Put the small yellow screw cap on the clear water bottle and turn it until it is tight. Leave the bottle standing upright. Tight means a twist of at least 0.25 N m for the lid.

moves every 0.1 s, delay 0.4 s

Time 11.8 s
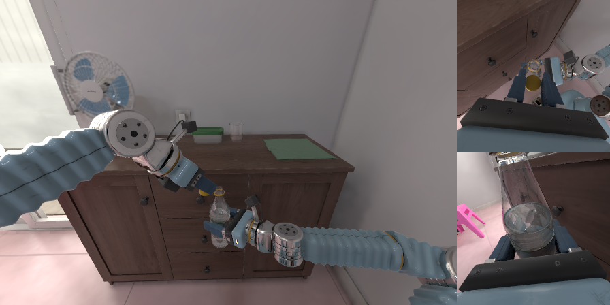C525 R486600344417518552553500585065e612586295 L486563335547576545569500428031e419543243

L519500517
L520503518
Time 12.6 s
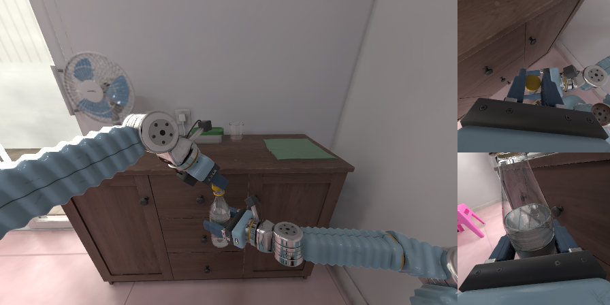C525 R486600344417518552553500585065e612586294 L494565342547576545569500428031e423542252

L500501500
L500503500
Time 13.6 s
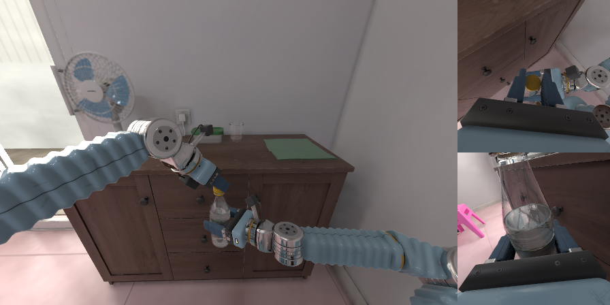C525 R486599345417518552553500585065e612585294 L494567343547576545569500428031e423542252

hold
hold
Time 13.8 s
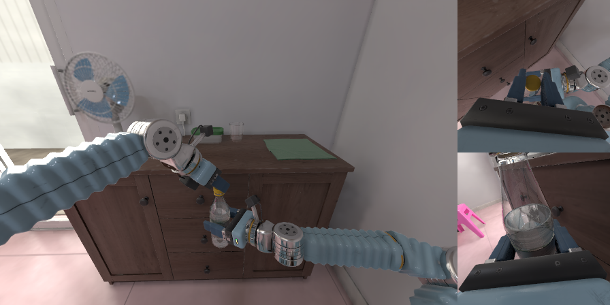C525 R486600344417518552553500585065e612586294 L494568342548576545569500428031e423542251

hold
hold
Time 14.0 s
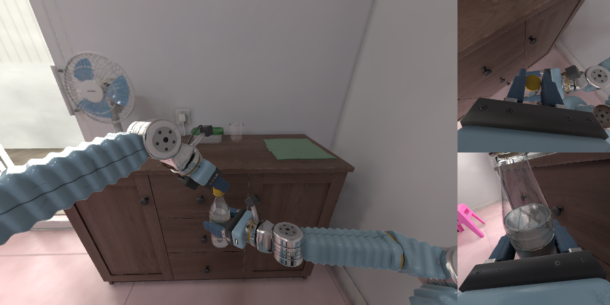C525 R486600344417518552553500585065e612586294 L494567342547576545569500428031e423542251

L499499499500500500516
hold
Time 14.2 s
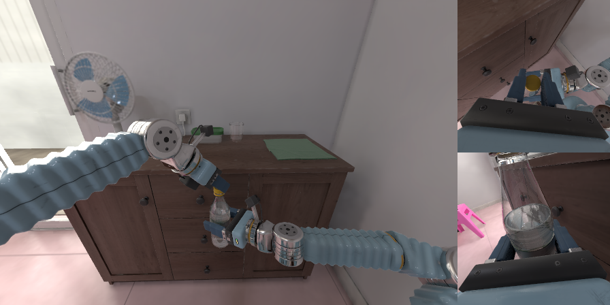C525 R486600344417518552553500585065e612586294 L494567342547576545569500428031e423542252

hold
L500498499
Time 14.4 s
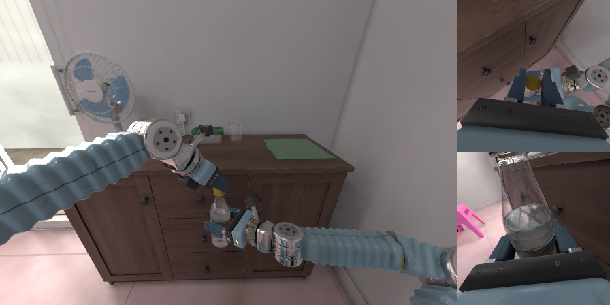C525 R486600344417518552553500585065e612586294 L494567342547576545569500428031e423542252

hold
L499499499496500505500
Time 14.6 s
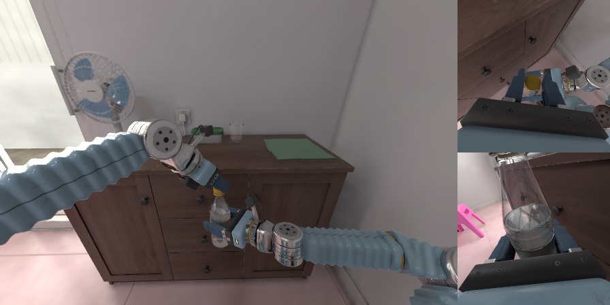C525 R486600344417518552553500585065e612586294 L494568342547576545569500428047e423542252

L499500498491500511500
L499501498487500514500
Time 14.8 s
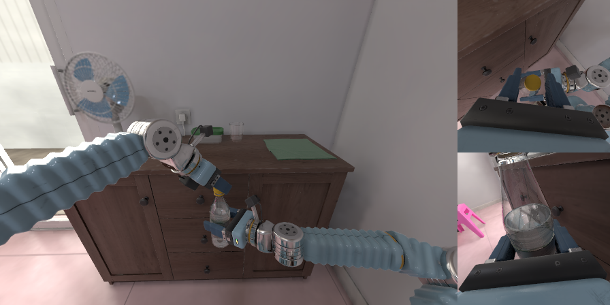C525 R486600344417518552553500585065e612586294 L494568342547576545569500428047e423542252

L498501498486500514500
L497501498486500514500e526500531
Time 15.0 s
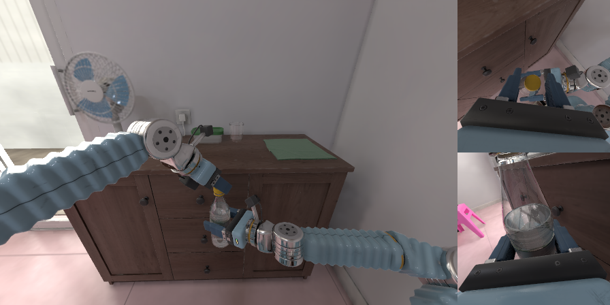C525 R486600345417518552553500585065e612586294 L494567342547576545569500428047e423542252

L498501497487500514500
L499501496486500515500
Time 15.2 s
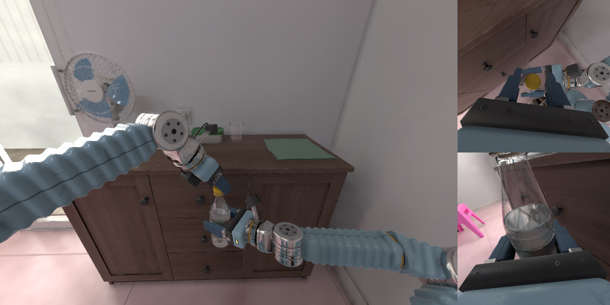C525 R486600345417518552553500585065e612586294 L494568342540583538569500428047e425542256

L498501497486500515500
L498501498486500515500
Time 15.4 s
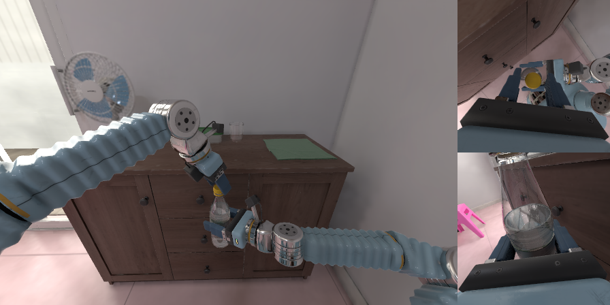C525 R486600344417518552553500585065e612586294 L493568342531590529569500428047e429542262

L498501497487500514500e535509527
L498501498491500510500
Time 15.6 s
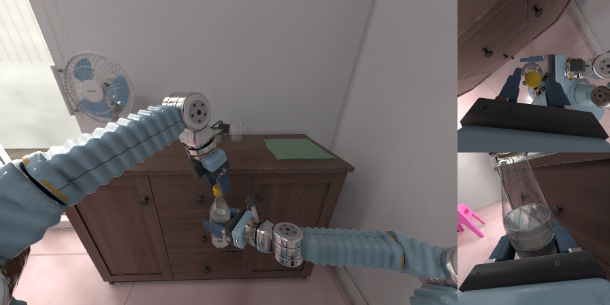C525 R486600344417518552553500585065e612586294 L493569341522595521569500428047e434542268

hold
L499499499499500501500
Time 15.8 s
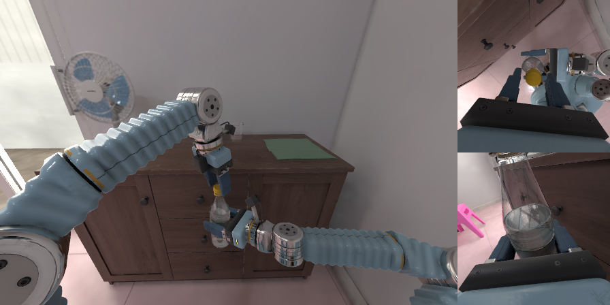C525 R486600344417518552553500585065e612586294 L493569341512599511569500428047e440543274

hold
L499499500500500500460
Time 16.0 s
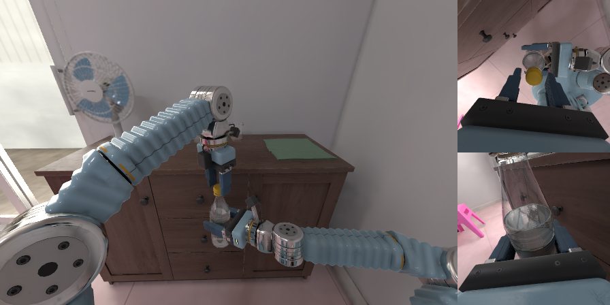C525 R486600344417518552553500585065e612586294 L492569340502600502569500428047e447545280

L499499500500500500460
L499499500500500500462
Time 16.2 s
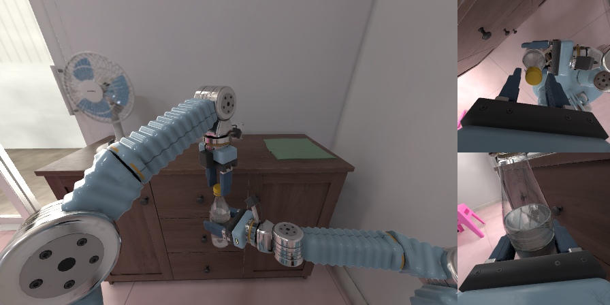C525 R486600344417518552553500585065e612586294 L492569340500600500569500428047e450545282

Le504499498
L499499499500501500500
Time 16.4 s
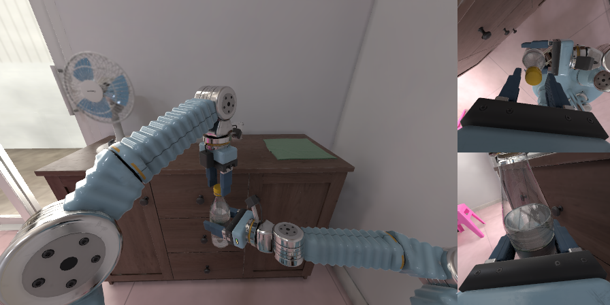C525 R486600344417518552553500585065e612586294 L492569340500600500569500428038e450545282

L500498499500511500500
L500499499500524500500
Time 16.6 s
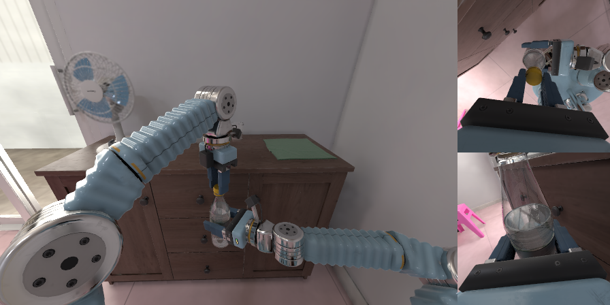C525 R486600344417518552553500585065e612586294 L492569340500600500569500428031e450546282

L499499499500540500500
L499499499500551500500
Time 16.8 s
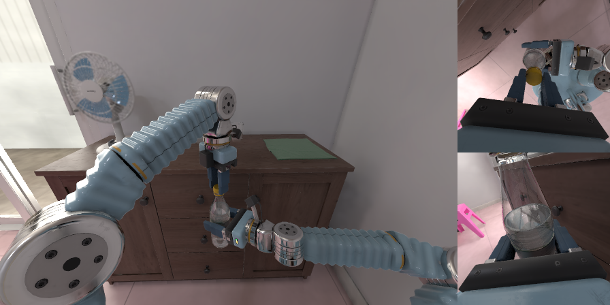C525 R486600344417519552553500585065e612586294 L492570341500600500569500428031e451545282

L499499499500556500500
L499499499500558500500
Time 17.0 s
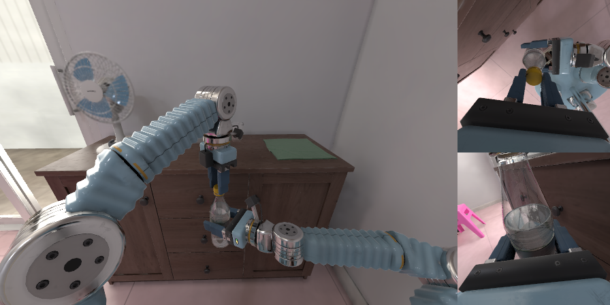C525 R486600344417518552553500585065e612586294 L492570341500600500561500421031e451545281

L500499499500558500500
L499499499500558500500
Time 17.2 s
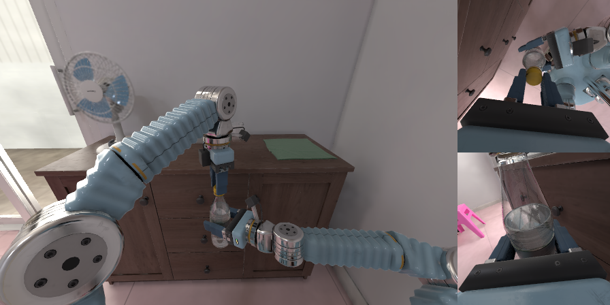C525 R486600344417518552553500585065e612586294 L492570341500600500524500403031e450546282

L499499499500559500500
L499499499500559500500
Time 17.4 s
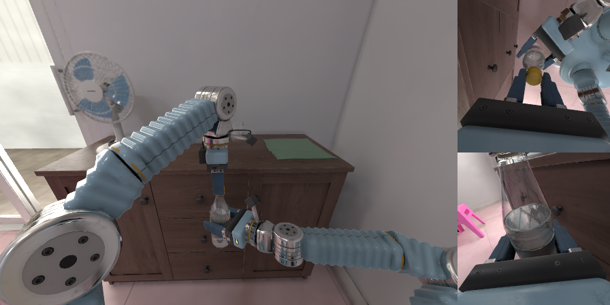C525 R486600344417518552553500585065e612586294 L492570341500600500483500402031e449546283

L500499499500558501500
L500499499500558501500
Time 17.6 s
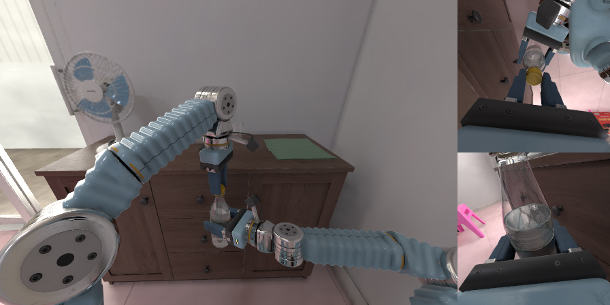C525 R486600344417518552553500585065e612586294 L492570341500600500453500412031e449546283

L499499499500558500500
L498499499500558500500
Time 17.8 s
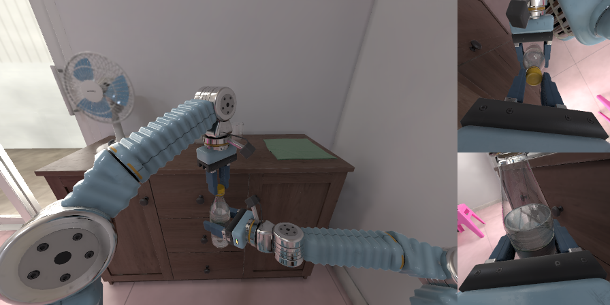C525 R486600344417518552553500585065e612586294 L492570341501600500421501439031e448546284

L499499499500559501500
L499499499500558501500
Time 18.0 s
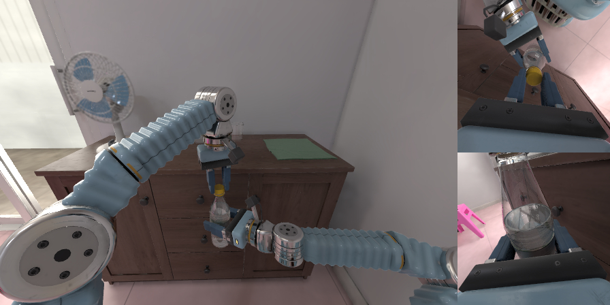C525 R486600344417518552553500585065e612586294 L492570341500600500403500476031e447547285

L499499499500558501500
L499499499500558500500
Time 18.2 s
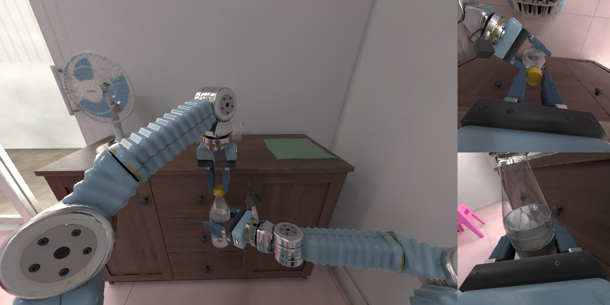C525 R486600344417518552553500585065e612586294 L492570341501600500401501517031e446547286

L499500499500559501500
L499499499501558501500
